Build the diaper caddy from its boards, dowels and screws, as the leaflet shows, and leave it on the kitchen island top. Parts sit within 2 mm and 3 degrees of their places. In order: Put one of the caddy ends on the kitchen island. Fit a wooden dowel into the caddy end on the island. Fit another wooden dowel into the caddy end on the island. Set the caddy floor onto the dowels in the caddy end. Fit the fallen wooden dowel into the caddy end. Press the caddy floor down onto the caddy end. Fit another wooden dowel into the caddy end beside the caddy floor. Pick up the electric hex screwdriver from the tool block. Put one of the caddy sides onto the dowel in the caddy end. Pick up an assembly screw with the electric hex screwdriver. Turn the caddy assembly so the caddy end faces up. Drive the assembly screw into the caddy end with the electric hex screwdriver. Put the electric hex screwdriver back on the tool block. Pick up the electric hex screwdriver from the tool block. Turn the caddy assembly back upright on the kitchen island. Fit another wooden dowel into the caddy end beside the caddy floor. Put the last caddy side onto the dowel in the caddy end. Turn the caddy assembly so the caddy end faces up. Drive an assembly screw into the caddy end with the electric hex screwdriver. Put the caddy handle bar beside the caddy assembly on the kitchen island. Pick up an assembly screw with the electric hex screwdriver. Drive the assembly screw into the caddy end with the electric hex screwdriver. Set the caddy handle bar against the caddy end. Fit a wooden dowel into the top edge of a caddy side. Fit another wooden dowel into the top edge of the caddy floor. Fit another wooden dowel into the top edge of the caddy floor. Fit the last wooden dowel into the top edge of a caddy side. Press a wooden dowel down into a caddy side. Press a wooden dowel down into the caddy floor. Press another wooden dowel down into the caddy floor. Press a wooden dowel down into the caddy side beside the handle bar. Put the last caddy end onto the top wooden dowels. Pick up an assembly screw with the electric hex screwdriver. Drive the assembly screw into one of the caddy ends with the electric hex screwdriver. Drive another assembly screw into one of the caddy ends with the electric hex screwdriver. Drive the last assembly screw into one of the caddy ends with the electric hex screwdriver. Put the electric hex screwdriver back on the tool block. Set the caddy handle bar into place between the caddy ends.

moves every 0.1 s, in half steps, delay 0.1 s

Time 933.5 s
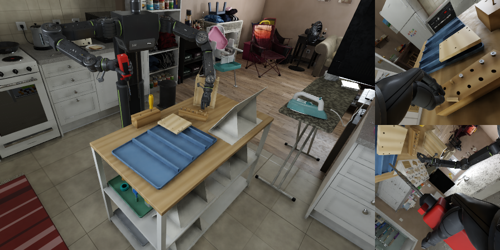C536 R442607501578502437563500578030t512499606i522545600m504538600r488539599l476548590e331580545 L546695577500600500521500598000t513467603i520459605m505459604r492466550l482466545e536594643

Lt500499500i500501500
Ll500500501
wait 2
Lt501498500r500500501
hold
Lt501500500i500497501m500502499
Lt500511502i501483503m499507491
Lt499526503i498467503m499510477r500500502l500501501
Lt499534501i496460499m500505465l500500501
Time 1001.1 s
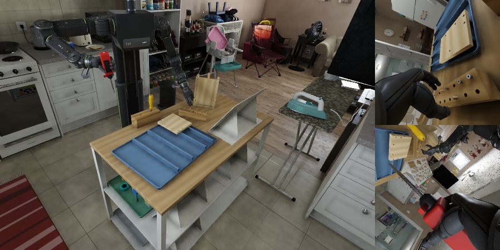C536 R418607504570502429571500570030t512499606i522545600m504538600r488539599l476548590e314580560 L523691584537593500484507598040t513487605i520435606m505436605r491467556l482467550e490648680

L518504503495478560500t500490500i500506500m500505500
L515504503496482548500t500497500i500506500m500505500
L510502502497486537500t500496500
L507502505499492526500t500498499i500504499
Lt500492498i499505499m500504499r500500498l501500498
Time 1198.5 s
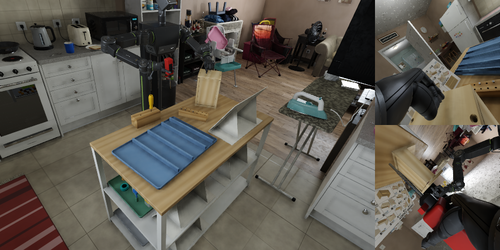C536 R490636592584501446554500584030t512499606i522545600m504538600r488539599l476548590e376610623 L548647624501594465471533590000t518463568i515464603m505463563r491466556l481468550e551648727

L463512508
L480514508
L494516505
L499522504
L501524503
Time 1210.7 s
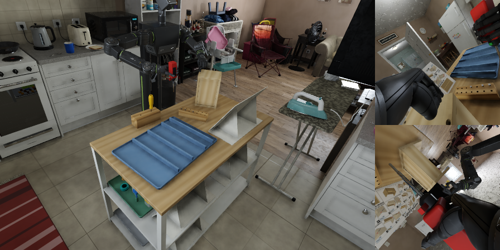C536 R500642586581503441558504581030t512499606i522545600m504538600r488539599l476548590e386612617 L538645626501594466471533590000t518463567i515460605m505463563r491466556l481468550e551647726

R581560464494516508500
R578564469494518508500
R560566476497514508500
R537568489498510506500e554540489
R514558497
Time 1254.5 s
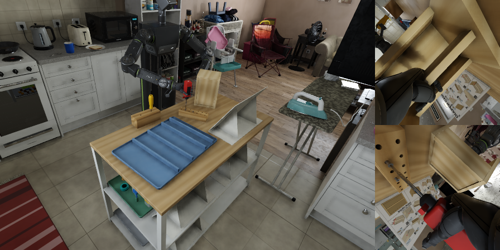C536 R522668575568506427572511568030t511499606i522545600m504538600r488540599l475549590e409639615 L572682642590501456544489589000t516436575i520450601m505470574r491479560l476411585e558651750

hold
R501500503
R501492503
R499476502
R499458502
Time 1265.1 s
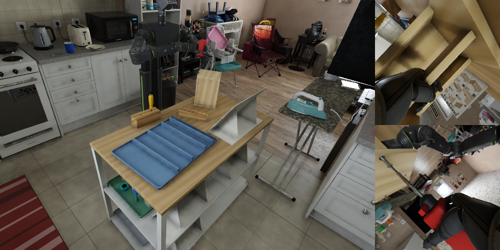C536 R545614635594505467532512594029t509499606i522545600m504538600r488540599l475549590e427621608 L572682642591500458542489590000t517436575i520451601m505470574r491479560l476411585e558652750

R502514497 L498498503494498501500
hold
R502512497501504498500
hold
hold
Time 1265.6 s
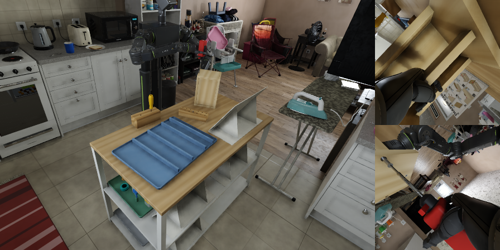C536 R545614635594506467532512594029t510499606i522545600m504538600r488540599l475549590e428621608 L572682643591500458541489590000t517436575i520451601m505470574r491479560l476411585e558652750

hold
hold
hold
hold
hold
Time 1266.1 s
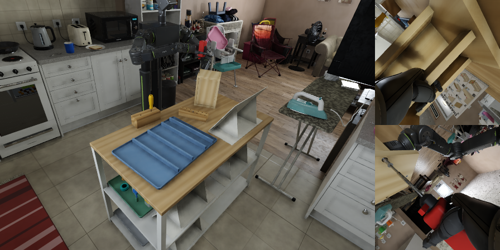C536 R546615635594506467532512594029t510500606i522545600m504538600r488540599l475549590e427621608 L572682643591500458542489590000t517436575i520451601m505470574r491479560l476411585e558652750

hold
hold
hold
hold
hold
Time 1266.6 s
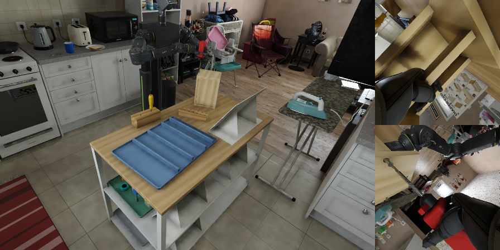C536 R545616635594506468531512594029t511500606i522545600m504538600r488540599l475549590e427621608 L572682643591500458542489590000t517436575i520451601m505470574r491479560l476411585e558652750

L499498502
hold
hold
hold
hold
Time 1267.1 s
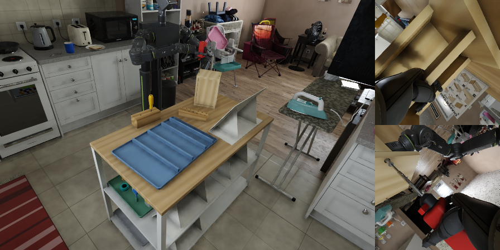C536 R545616635594506468531512594029t511500606i522546600m504538600r488540599l476549590e427621608 L572682643591500458542489590000t517436575i520451601m505470574r491479560l476411585e558652750

hold
hold
hold
hold
hold
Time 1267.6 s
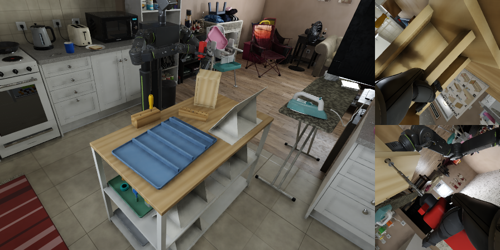C536 R545616635594506467532512594029t512500606i522546600m504538600r488540599l476549590e427621608 L572682643591500457542489590000t517436575i520451601m505470574r491479560l476411585e558652750

hold
hold
hold
hold
R500500500
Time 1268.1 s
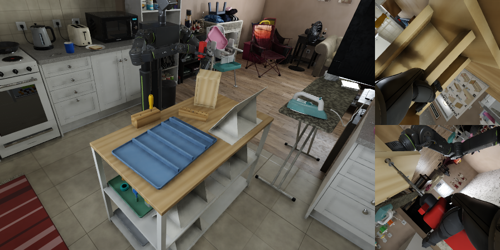C536 R545616635594506466533512594029t512500606i522545600m504538600r488540599l476549590e427622608 L572682642591500458542489590000t517436575i520451601m505470574r491479560l476411585e558652750

R500504500
R500508500
R500512500499502497500
R501516498
R501518498501502496500
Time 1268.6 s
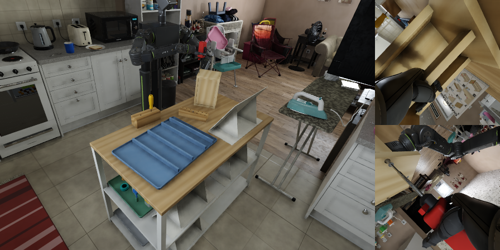C536 R545616635594505467533512594029t510500606i522545600m504538600r488540599l475549590e427622608 L572682643591500458542489590000t517436575i520451601m505470574r491479560l476411585e558652750

R502520497
R502522497
R503524495 L499498502495496504500
hold
R505524493
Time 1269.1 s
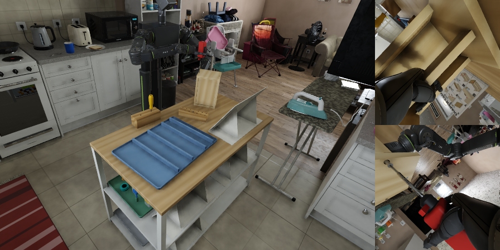C536 R545617635595505468531512594029t509500606i522545600m504538600r488540599l475549590e427621608 L572682643591500458541489590000t517436575i520451601m505470574r491479560l476411585e557652750

R505526493501506496500 L499498502494496501500
R503526492
R503526492
R503526492
R503526492 L499498502495496504500
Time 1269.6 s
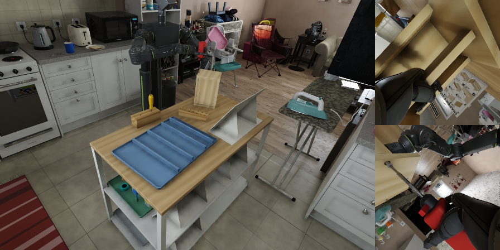C536 R545617636595505468531512594029t508500606i522545600m504538600r488540599l475550590e427621608 L572682643591499459541489591000t517436575i520451601m505470574r491479560l476411585e557652750

R503528492
hold
R504528491
R504528491i494487492
R504528491 L499498502496496502500
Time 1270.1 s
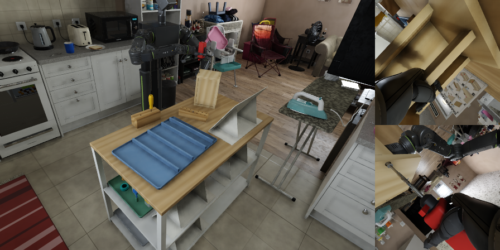C536 R545618636595505468531512594029t508500606i522545600m504538600r488540599l475550590e427621608 L572682643591500459540489591000t517436575i520451601m505470574r491479560l476411585e557652750

R500500500500500500500 L500500500500500500500
hold
hold
hold
hold
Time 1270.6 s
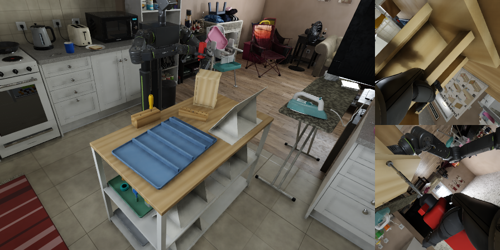C536 R545618636595507470529512595029t511500606i524546600m504538600r488540599l476549590e427620607 L572682642591500458542487590000t517436575i520451601m505470574r491479560l476411585e558652750

R499500497
hold
R501500498
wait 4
R501502498
R501506498
R501510498
R501514498 L502500504496496502500
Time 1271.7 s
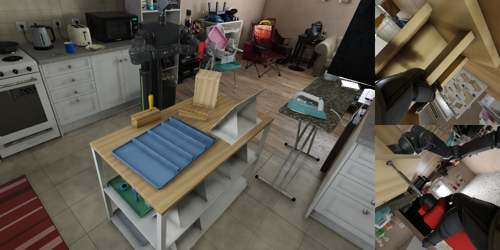C536 R545618636595506470529512595029t511500606i524546600m504538600r488540599l476549590e427620608 L572682642591500458541487590000t517436575i520451601m505470574r491479560l476411585e558652750

R501518498 L502500504496494502500
R502520497499504497500
R502524497 L502500504496494499500
R503526495 L502500504496494499500
L502500504496492502500
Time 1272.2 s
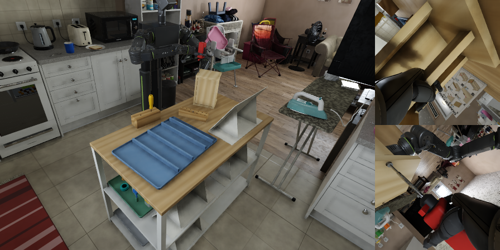C536 R545618637595506471529512595029t509500606i523546600m504538600r488540599l475550590e427620607 L572682643592500460539487591000t517436575i520451601m505470574r491479560l476411585e557652749

R503528492501506496500
R504528491
R504530491
hold
hold
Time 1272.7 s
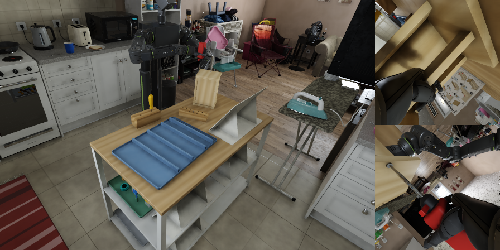C536 R545619637596506471528512595029t508500606i523546600m504538600r488540599l475550590e427619607 L572682643593500462538487592000t517436575i520451601m505470574r491479560l476411585e557652749

hold
hold
hold
hold
hold
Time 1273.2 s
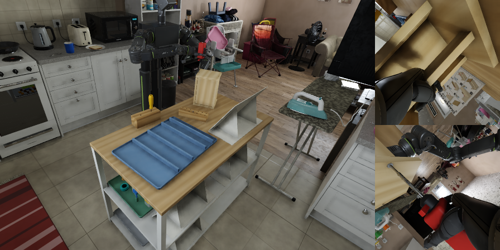C536 R545619637596506471528513595029t508500606i523546600m504538600r488540599l475550590e427619607 L572682643593500462538487592000t517436575i520451601m505470574r491479560l476411585e557652749

hold
hold
hold
hold
hold
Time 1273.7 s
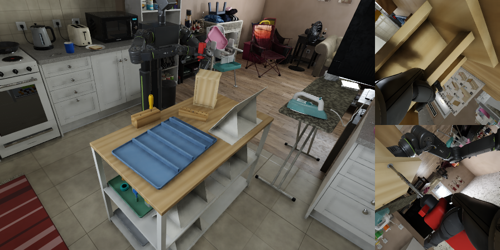C536 R545619637596506471528513595029t508500606i523546600m504538600r488540599l475550590e427619607 L572682643592500462538487592000t517436575i520451601m505470574r491479560l476411585e557652749

hold
hold
hold
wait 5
R504520491503500499500e498520503 L503500499494500501500
R503516492503496499500e499508502 L503500495494504501500
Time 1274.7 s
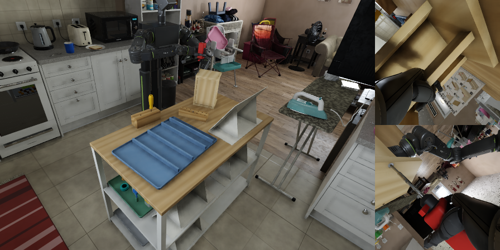C536 R545619637596506472527514595029t508501606i523546600m504538600r488540599l475550590e427619607 L572682643592500462538487592000t517436575i520451601m505470574r491479560l476411585e557652749

R504510491503494499500e499510502 L505500493494506501500
R502504490501496498500e499510502 L504500491
R501496491501498498500 L506500492497502501500
R501488496
R499476497
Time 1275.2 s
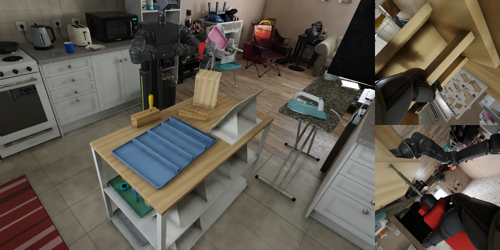C536 R546619637597508477522513597029t511500606i523546600m504538600r488539599l475549590e427620608 L572682642590501457542487590000t517436575i520451601m505470574r491479560l476411585e558651749

R497466501
R498472503
hold
hold
R499498502
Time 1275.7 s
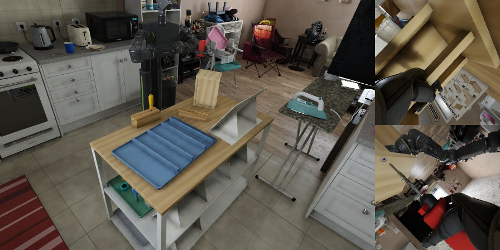C536 R545615636597507477522512597029t511500606i523546600m504538600r488539599l475549590e427618607 L572682641590501457542487590000t517436575i520451601m505470574r491479560l476411585e558651749

hold
hold
hold
hold
R499500502
R500502500
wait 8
R499472502
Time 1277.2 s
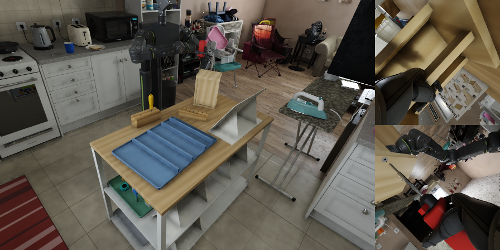C536 R545615636597507477522512597029t511500606i523546600m504538600r488539599l475549590e427618607 L572682641591501458542487590000t517436575i520451601m505470574r491479560l476411585e558651749

R499450494500502500500
R499454463498510499500
R501480425497518498500e487488498
R501520396498526496500
R501550386498530496500
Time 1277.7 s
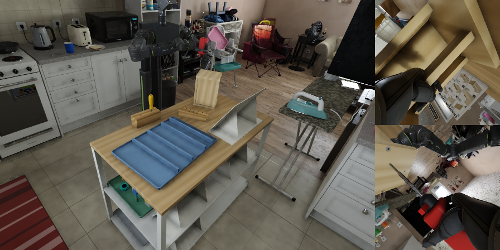C536 R545610626595505469531513594029t511500606i523546600m504538600r488539599l475549590e425616607 L572682641591501458542487590000t517436575i520451601m505470574r491479560l476411585e558651749

R500570388497532498500
R497578388498534499500
R496582390499534497500
R494582389501536498500
R491580389503538499500
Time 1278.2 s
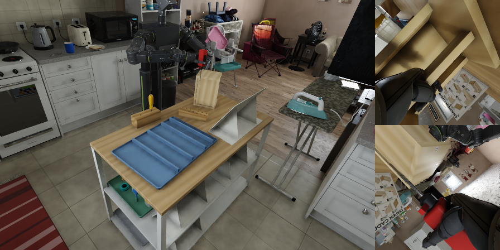C536 R545626601585503447552513584029t511500606i523546600m504538600r488539599l475549590e422622608 L572682641591501457542487590000t517436575i520451601m505470574r491479560l476411585e558651749

R487578392503542499500
R481582394504544501500
R474586394506544502500
R468594402505542503500
R466600416503540507500
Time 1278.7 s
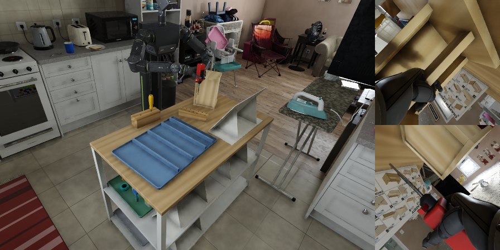C536 R540643577566505425575510566029t511500606i523546600m504538600r488539599l475549590e423639613 L572682641590501457542487590000t517436575i520451601m505470574r491479560l476411585e558651749

R472600442501530506500
R481590467501520506500
R489570488
R496550499
R499528502
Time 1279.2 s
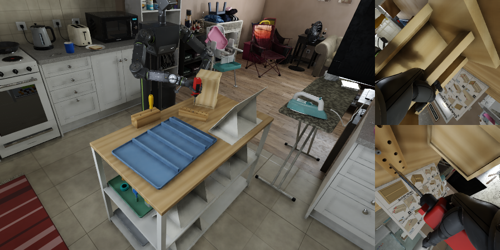C536 R536661568554507416583513555029t511500606i523546600m504538600r488539599l475549590e424650619 L572682641590501457542487590000t517436575i520451601m505470574r491479560l476411585e558651749

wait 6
R501496503
hold
hold
hold
hold
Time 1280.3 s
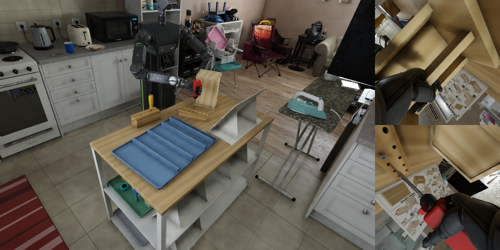C536 R536663569554507416583513555029t511500606i523546600m504538600r488539599l475549590e425651620 L572682641590501457542487590000t517436575i520451601m505470574r491479560l476411585e558651749

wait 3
R499502502
R499508502
R499512502
R501514503502500501500
R501512503
R499510504
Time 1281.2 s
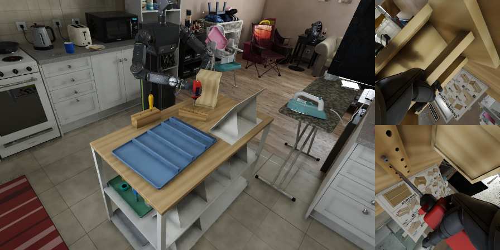C536 R536665569554508416583513555029t511500606i523546600m504538600r488539599l475549590e425652620 L572682641590501457542487590000t517436575i520451601m505470574r491479560l476411585e558651749

R498508503
R499506502
R499506502
R501506503
R501504503
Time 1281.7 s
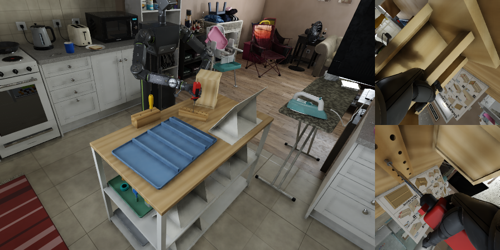C536 R536667569554508416583513555029t511500606i523546600m504538600r488539599l475549590e425652620 L572682641590501457542487590000t517436575i520451601m505470574r491479560l476411585e558651749

R501504503
R499506502
hold
R499506502
hold
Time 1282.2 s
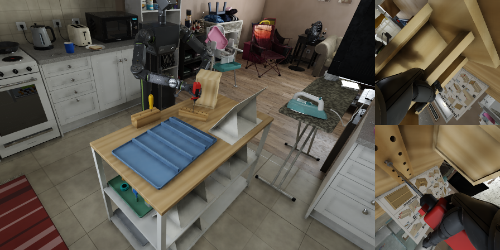C536 R536668569554509416583513555029t511500606i523546600m504538600r488539599l475549590e425652620 L572682641591501458542487590000t517436575i520451601m505470574r491479560l476411585e558651749

hold
hold
hold
hold
R499498502
